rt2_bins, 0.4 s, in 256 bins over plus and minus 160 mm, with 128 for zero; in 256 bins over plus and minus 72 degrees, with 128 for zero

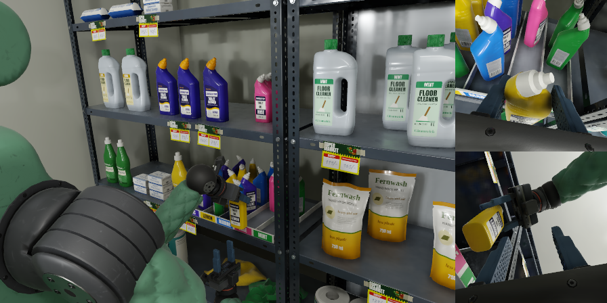R 701 -102 -2, 0 0 100, -97 26 0, 55. L 798 -125 137, 78 -21 -59, -26 -97 0, 55. Base. Camera -236 -583 642, 86 41 -29, 41 -91 -6

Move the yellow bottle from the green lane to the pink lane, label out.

0 128 128 128 128 128 128 127 197 112 116 128 127 128 148 128 128 128
